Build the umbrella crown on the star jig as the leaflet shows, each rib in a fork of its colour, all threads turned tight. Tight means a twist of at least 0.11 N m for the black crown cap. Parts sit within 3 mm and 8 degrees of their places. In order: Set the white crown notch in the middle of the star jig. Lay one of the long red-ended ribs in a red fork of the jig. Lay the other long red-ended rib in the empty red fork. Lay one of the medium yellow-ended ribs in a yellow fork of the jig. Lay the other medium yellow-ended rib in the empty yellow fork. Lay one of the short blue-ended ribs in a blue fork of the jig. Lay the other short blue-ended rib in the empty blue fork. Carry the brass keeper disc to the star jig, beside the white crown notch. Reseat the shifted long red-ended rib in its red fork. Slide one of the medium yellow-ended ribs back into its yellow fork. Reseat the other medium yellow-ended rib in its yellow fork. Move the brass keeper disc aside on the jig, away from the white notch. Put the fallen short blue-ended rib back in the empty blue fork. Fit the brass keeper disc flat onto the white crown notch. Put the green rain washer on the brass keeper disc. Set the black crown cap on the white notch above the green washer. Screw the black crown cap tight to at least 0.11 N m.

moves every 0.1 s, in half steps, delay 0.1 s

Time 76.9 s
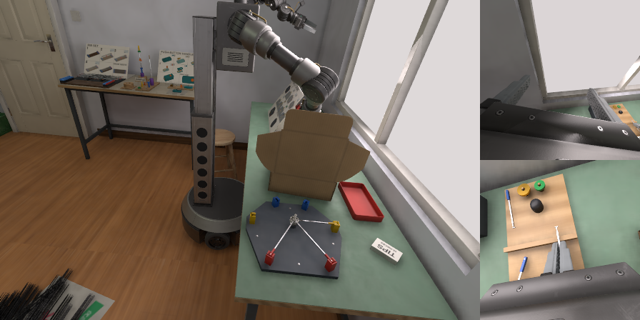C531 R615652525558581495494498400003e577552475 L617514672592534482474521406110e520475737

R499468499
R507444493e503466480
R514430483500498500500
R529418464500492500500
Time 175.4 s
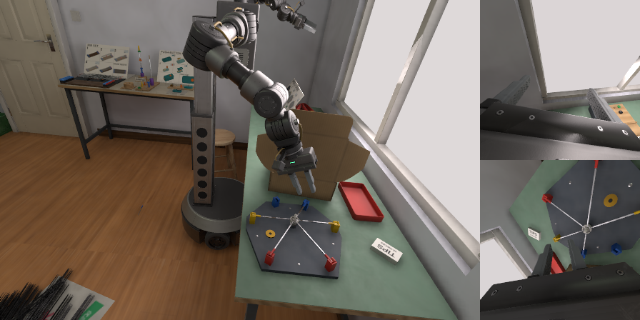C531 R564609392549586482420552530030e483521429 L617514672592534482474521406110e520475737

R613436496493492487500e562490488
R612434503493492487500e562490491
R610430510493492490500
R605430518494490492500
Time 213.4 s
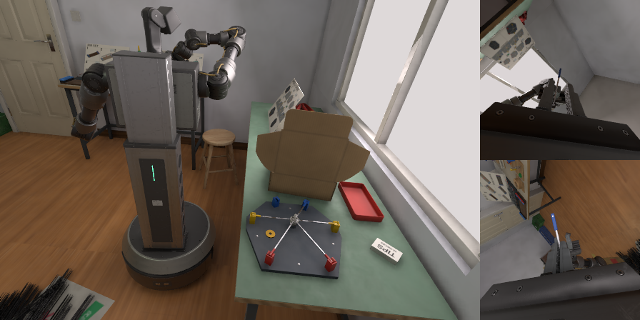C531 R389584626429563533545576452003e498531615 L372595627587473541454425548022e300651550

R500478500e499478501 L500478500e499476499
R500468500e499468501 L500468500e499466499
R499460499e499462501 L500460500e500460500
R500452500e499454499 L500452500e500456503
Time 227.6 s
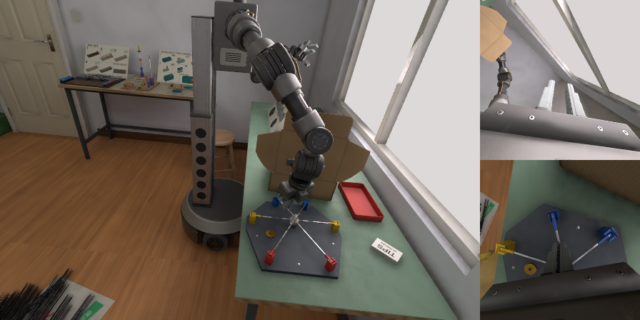C531 R551644411490597520589500545003e525531428 L606535613532473409552425541022e536591694

R500502500
R500504500
R500506500497502500500
R500508500
R499510501500500500500
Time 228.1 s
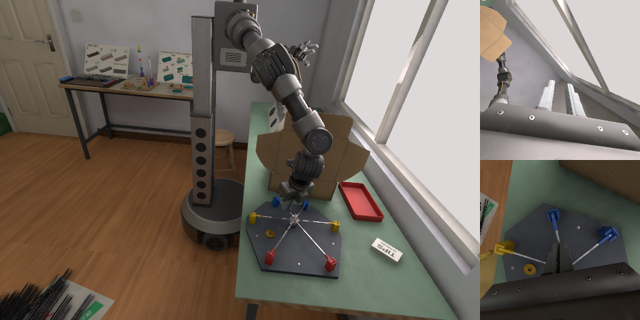C531 R551645411490598520590500544003e525532428 L606535613532473409552425541022e536591694

R500512500
R500512500
hold
R500500500500500500500
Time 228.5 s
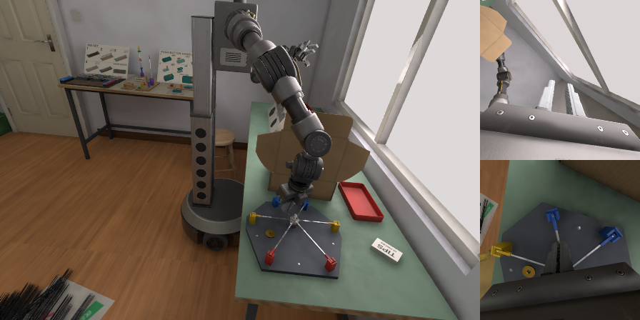C531 R551647411490597520590500544003e526533429 L606535613532473409552425541022e536591694

hold
hold
hold
hold
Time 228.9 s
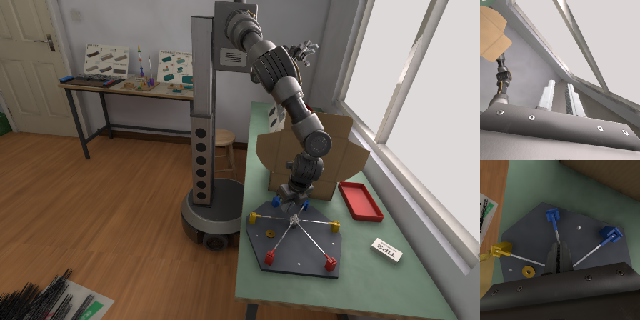C531 R551647411490597520590500544003e526533428 L606535613532473409552425541022e536591694

hold
R500500500500500500512
hold
hold
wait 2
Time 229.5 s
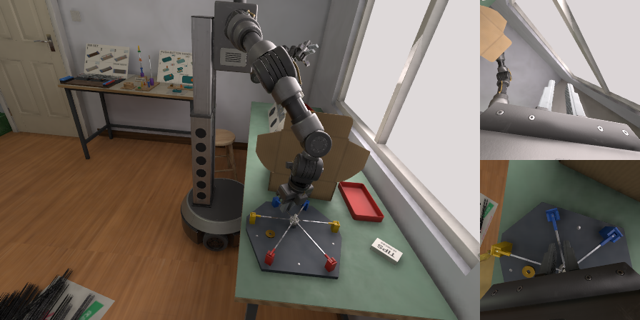C531 R551647411490597520590500544015e526533428 L606535613532473409552425541022e536591694

hold
R500486500
R499472499497500500500
R495458493
R489452485497498497530
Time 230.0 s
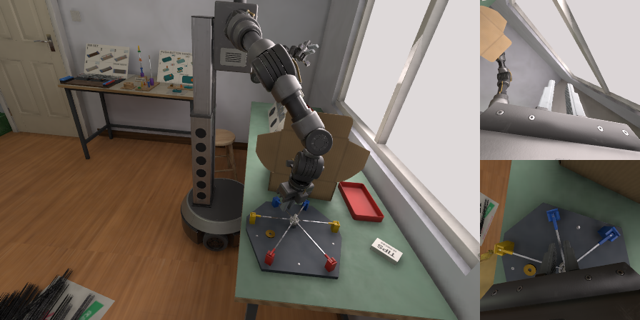C531 R551644411490598519590501544015e524529427 L606535613532473409552425541022e536591694

R477464463491496495500
R461484441484496491500
R451498426480496490500
R449502425480494490500
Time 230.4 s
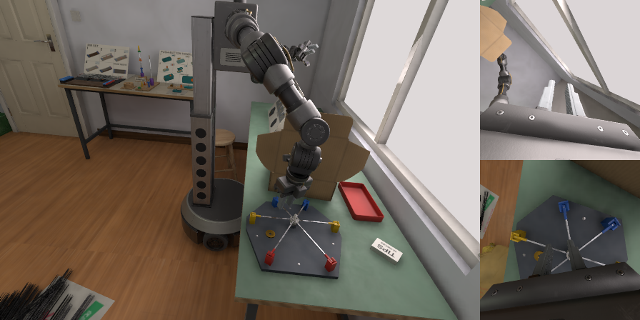C531 R545638402494599511589500546043e514525424 L606535613532473409552425541022e536591694

R458508436484494491500
R467516449488496492500
R483522471493498496500
R492522490
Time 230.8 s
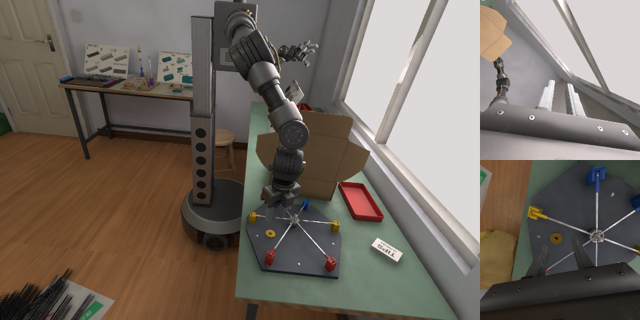C531 R536640389500600500587500549045e510525424 L606535613532473409552425541022e536591694

hold
R500504500
hold
hold
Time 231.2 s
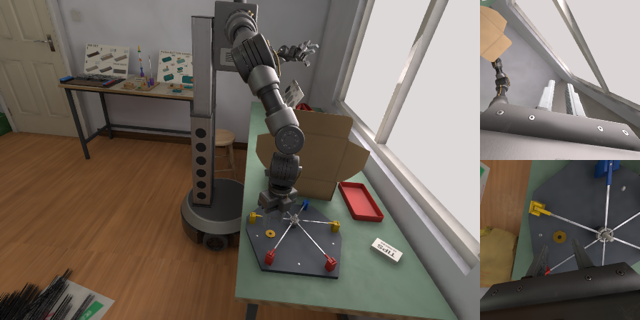C531 R536642389500600500587500550045e511526424 L606535613532473409552425541022e536591694

R499518501
R499534501
R500542500500502500500
R500540500
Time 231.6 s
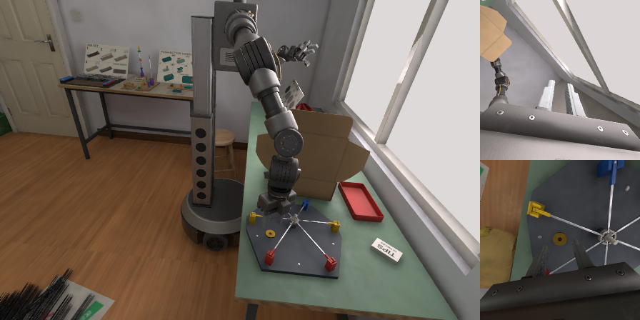C531 R536647389500600500587500550045e514530425 L606535613532473409552425541022e536591694

R497534500
R499526501
R500516500
R500508500
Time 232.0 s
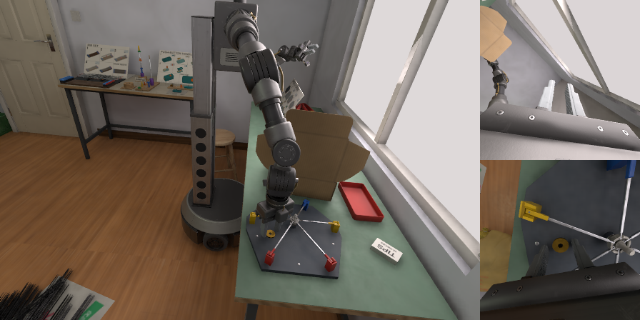C531 R536654389500600500587500549045e516536427 L606535613532473409552425541022e536591694

hold
hold
R500500500501500499460
R500500500501500499460
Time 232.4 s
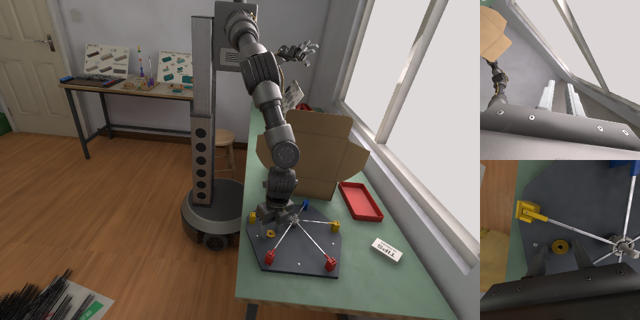C531 R536654389500600500587500549045e516536427 L606535613532473409552425541022e536591694

R500500500500500500460
hold
hold
hold
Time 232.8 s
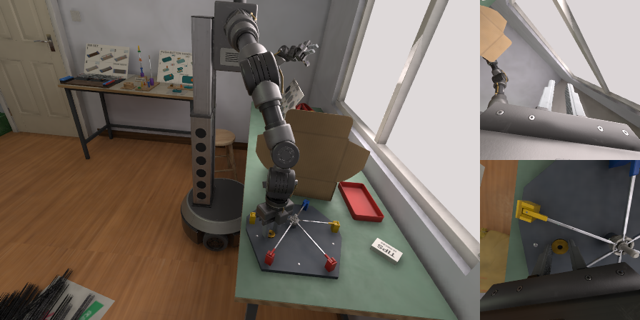C531 R536654389500600500587500549031e516536427 L606535613532473409552425541022e536591694

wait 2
R500486500
R500468500
R501446499
R506428500499498499500
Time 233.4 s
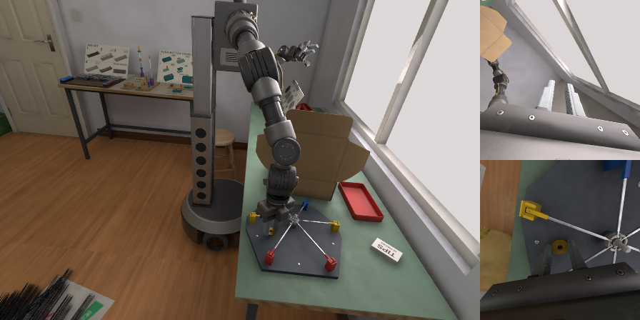C531 R536648389500600500587500549031e513531425 L606535613532473409552425541022e536591694

R522420496497496500500
R545418495494494500500
R572422492492488500500
R590424492490484499500
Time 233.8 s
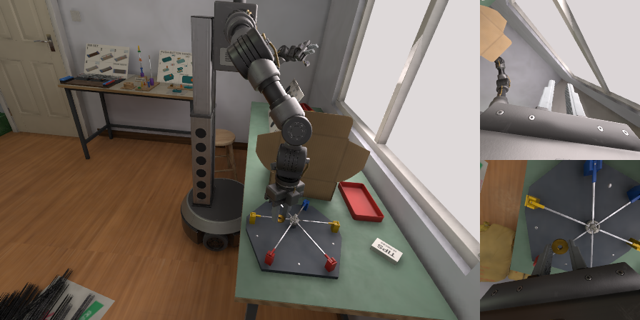C531 R544632388501600496585501553031e509522424 L606535613532473409552425541022e536591694

R599424495490480496500
R602422500490478493500
R602422506491474492500
R601420510491472489500
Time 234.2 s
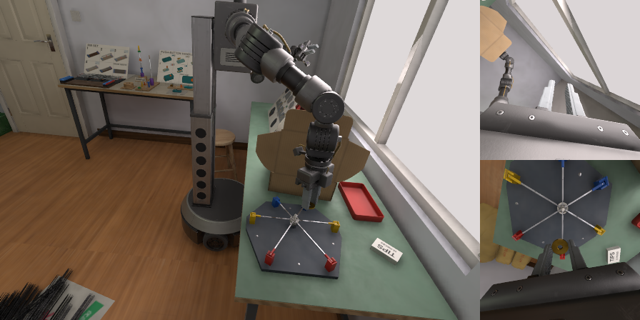C531 R565615387506599489575502566031e515519424 L606535613532473409552425541022e536591694

R603420514491470486500
R602420521491468486500e527476503
R601422529491468486500e529474504
R600424536491466484500
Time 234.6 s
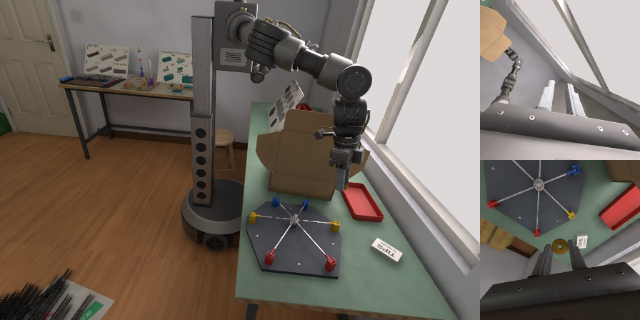C531 R587599392519597486558501581031e520515425 L606535613532473409552425541022e536591694

R594428544492466485500
R595428553492466485500
R590432559491466486500
R587436567492464488500
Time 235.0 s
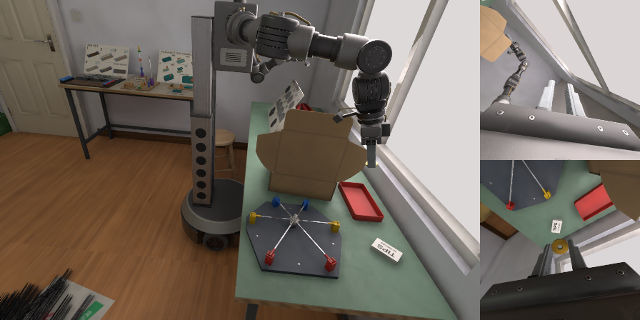C531 R606584402533594486536501593031e526511426 L606535613532473409552425541022e536591694

R584438578492464488500
R578444586492464488500
R573448595494462489500e532480512
R564452603494462492500e533480514
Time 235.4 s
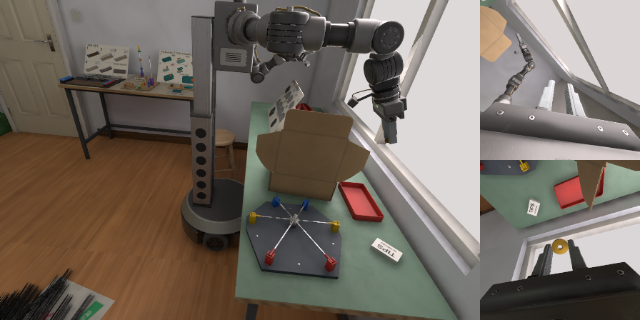C531 R623572420543590491510505599031e533508429 L606535613532473409552425541022e536591694

R555456609494462492500e535480515
R547462615494460495500
R538466620494460495500
R529470620494462495500
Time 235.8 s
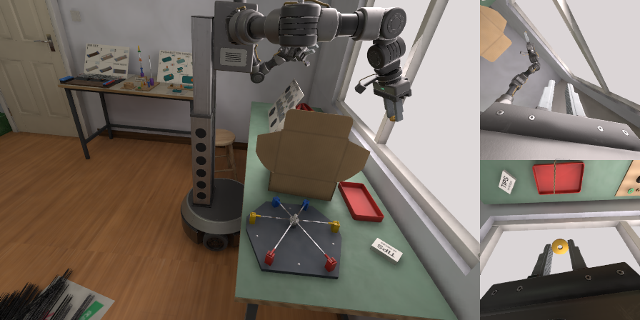C531 R634563443549587500482510598031e541504432 L606535613532473409552425541022e536591694

R521474623493460496500
R513476627491460498500e537480522
R506478629493458496500e535476524
R499480630493458496500
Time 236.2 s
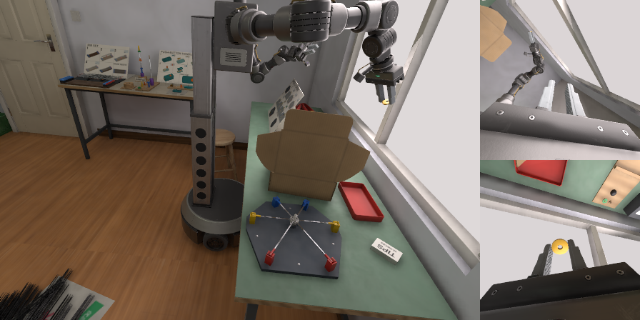C531 R637558470550586509455517588031e548500437 L606535613532473409552425541022e536591694

R491482629491458498500
R489482630491458498500
R483484630491458498500
R477484630490458496500
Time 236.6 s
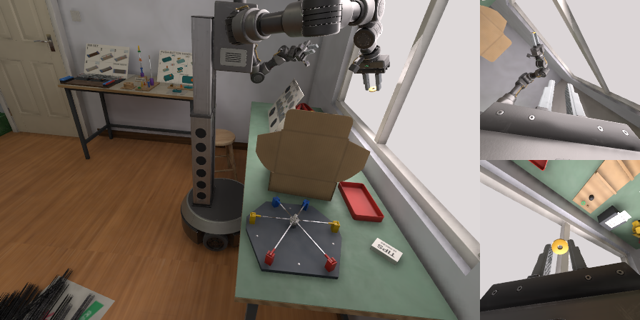C531 R635555497548586518432523569031e558497444 L606535613532473409552425541022e536591694

R472486630490458496500e546474544
R469486628490458496500e547470550
R466486628490460496500e550476555
R463488628491460498500e552476565
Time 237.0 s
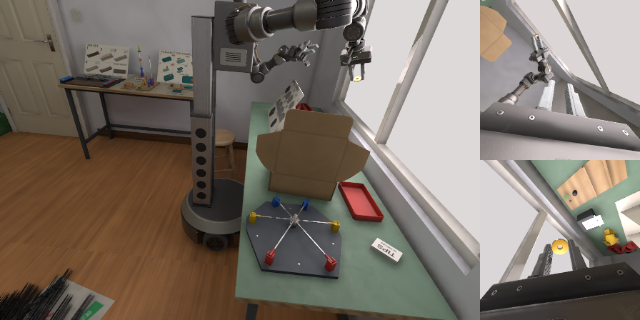C531 R629552524544586525415530544031e568492455 L606535613532473409552425541022e536591694

R460490625491460498500e549474568
R458490621491462498500e547472574
R455492619494464497500e544476580
R459492608494468500500
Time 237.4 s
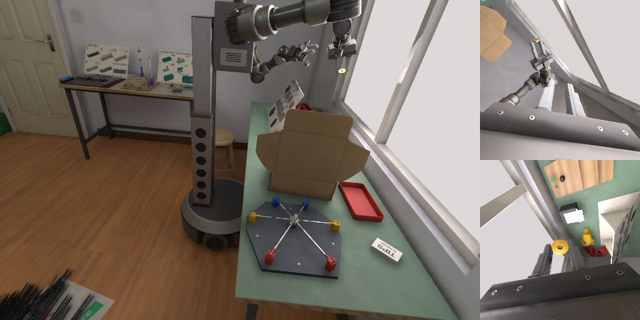C531 R620550549538587531407534517031e578486470 L606535613532473409552425541022e536591694

R469494582496476499500
R479496554497486500500 L501500496503500497497
R489498525500492500500 L504504474516500485500
R497498506 L510510450531500471500
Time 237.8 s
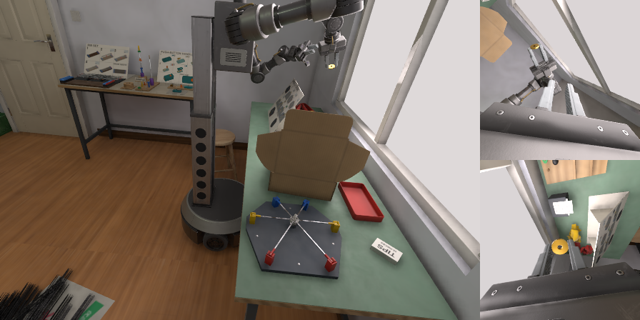C531 R615549562534588533406534505031e582484480 L606535612531475408549421538019e539590694

L515516433543502461500
L517518427549504455500
L516518428550508451500
L515518430548512449500
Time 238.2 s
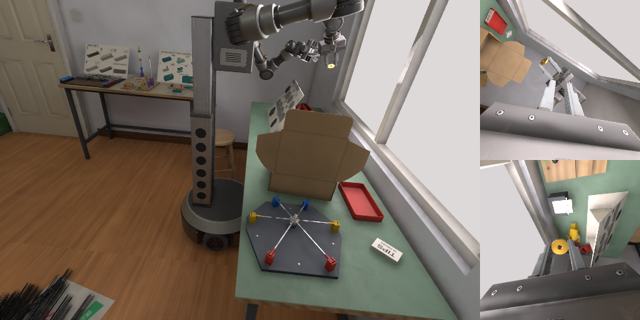C531 R616549562533588533406534504031e582484480 L610539597524498403521402507019e556581693

L515518430544518451500
L514516427543522452500
L513516431539524454500
L512514438535524458500
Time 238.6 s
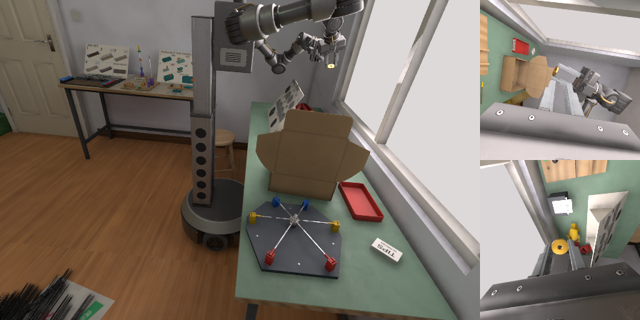C531 R616549562534588533406534504031e582484480 L613542582513521403485404477019e575568685

L509510454525520469500
L506504473516514479500
L501502487508506491500
hold
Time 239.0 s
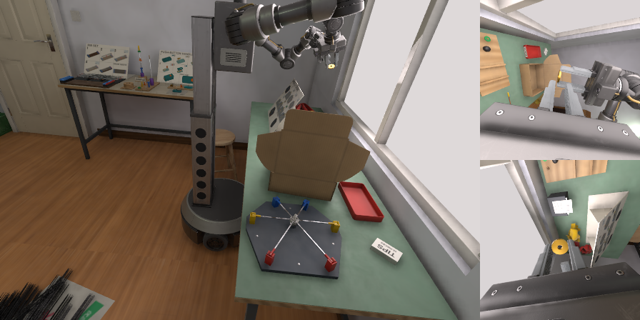C531 R616549562533588533406534504031e582484480 L615544575507532406466412468019e583560679

L499500501500500500500
hold
hold
L499506486501498499500
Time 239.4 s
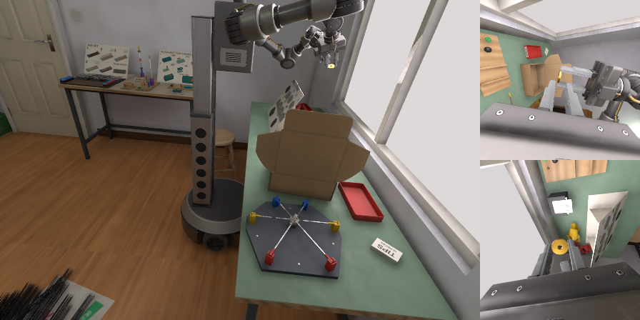C531 R616549562533588533406534504031e582484480 L615544575507532406466412468019e583560679

L500512470503498497500
L499514462
L501512463503500500500
L501512469
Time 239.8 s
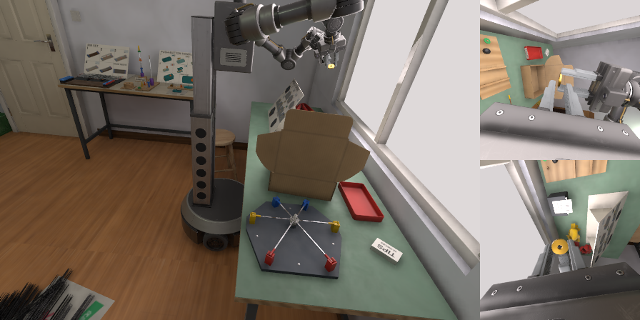C531 R616549562534588533406534504031e582484480 L615547568508534406465413466019e585561674

L500508476e501510474
L501506484
L501502490
hold
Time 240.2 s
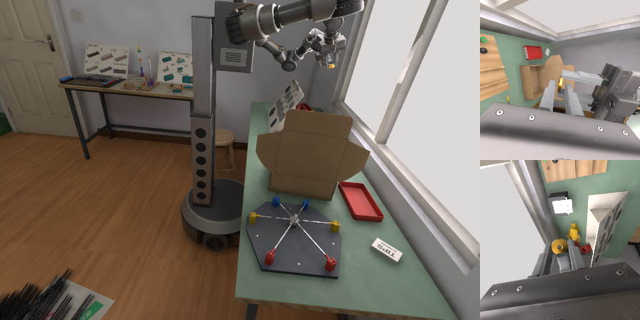C531 R616549562534588533406534504031e583484480 L615548565508534406466413465019e585562670

hold
L500500500500498500481
hold
hold
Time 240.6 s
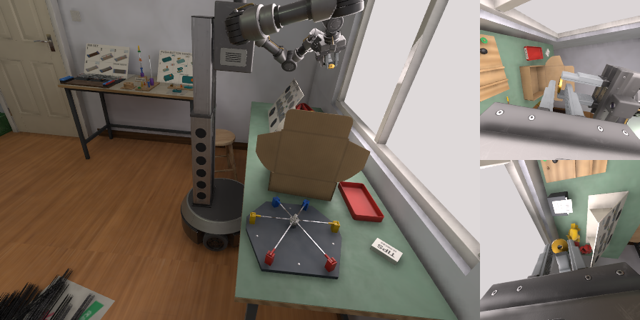C531 R616549562533588533406534504031e583484480 L615548564509534406466413465018e585562670

hold
hold
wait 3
R500500500500500500524
hold
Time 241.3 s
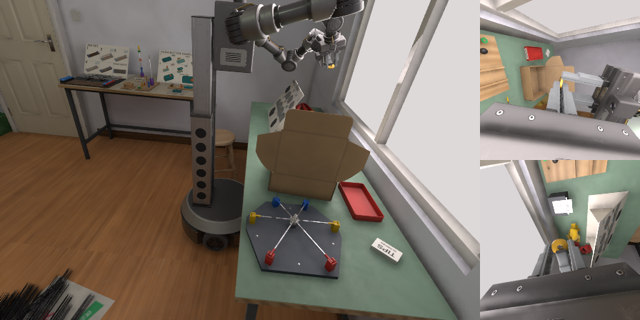C531 R616549562534588533406534504031e582484480 L615548564509534406466413465004e585562670

hold
hold
hold
hold
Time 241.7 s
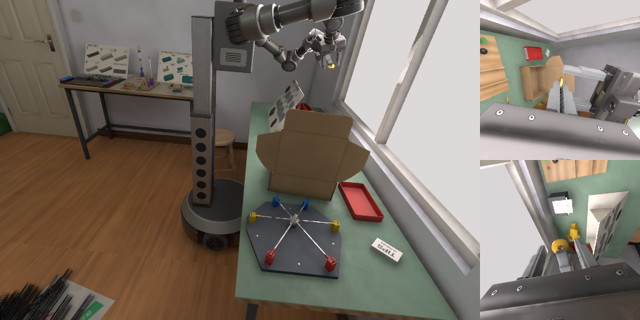C531 R616549562534588533406534504055e583484480 L615548564509534406466413465004e585562670

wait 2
L500500500497486540500
L500500500492470581500
L499500499490464601500e499500501
L499500499490464601500
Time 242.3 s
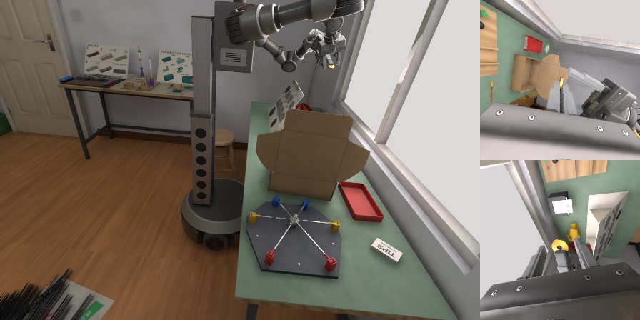C531 R616549562534588533406534504055e583484480 L615548564508533406515406468004e585563669

L499500501491464600500
L499500501491462602500
L500500500491462602500e503494505
L501500499491464602500
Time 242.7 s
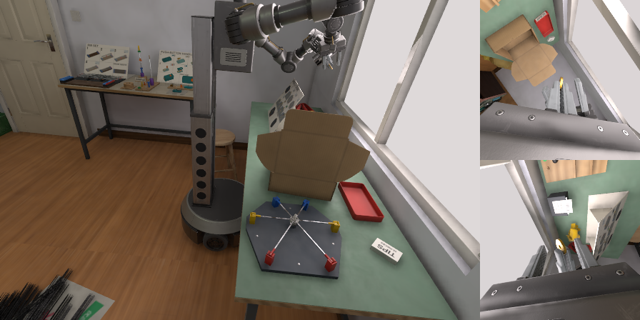C531 R616549562534588533406534504055e583484480 L615548564509534406580441487004e585564669

L500500500490464601500
L499500501490464601500e498504496
L500500500491462600500e502492510
L500498500491462602500
